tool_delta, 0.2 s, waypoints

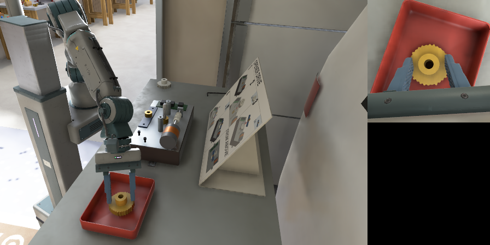R -138 537 454, 9 85 -52, -98 -2 -20, 48. Base. Camera 573, 2 55 83, 100 -5 0

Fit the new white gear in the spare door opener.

R504501495 B500500500
